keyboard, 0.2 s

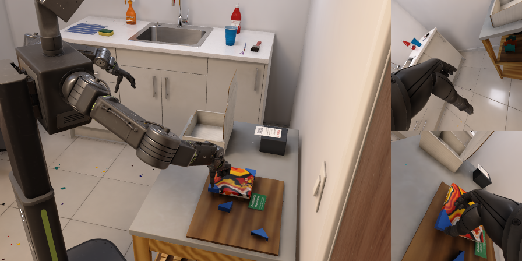R 96 874 1111, -1 100 -1, 45 2 89, 53, tips 13 6 105, 20 72 105, 5 72 105, -8 34 56, -18 33 50. L -332 790 1715, 0 100 0, -80 0 -60, 81, tips 13 10 103, 18 -89 104, 3 -90 105, -11 -90 102, -24 -88 86. Base. Camera 1763, 1 51 86, 100 -2 0

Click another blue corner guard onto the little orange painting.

R> d8 f4 w3 e8
